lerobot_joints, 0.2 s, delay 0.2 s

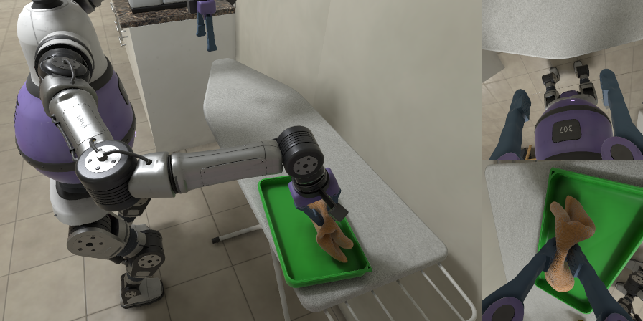R joints 70 81 -63 70 -95 73 -91, 506 -682 984, 37 -7 -92, -91 18 -38, 9. L joints 112 1 -87 77 -69 98 -102, 441 -60 1132, 0 0 -100, 0 -100 0, 100. Torso joints 229. Camera 176 -1045 1563, 26 69 -68, 93 -36 0
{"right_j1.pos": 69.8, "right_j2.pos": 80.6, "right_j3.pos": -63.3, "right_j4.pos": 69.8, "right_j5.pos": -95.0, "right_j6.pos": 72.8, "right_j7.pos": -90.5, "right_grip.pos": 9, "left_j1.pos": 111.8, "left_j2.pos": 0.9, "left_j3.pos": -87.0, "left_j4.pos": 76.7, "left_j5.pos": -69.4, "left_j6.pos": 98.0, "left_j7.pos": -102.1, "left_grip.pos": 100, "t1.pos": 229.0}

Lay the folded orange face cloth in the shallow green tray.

{"right_j1.pos": 74.5, "right_j2.pos": 75.5, "right_j3.pos": -59.7, "right_j4.pos": 75.3, "right_j5.pos": -100.5, "right_j6.pos": 74.2, "right_j7.pos": -84.2, "right_grip.pos": 5, "left_j1.pos": 111.8, "left_j2.pos": 0.8, "left_j3.pos": -87.0, "left_j4.pos": 76.7, "left_j5.pos": -69.4, "left_j6.pos": 97.9, "left_j7.pos": -102.1, "left_grip.pos": 100, "t1.pos": 229.1}
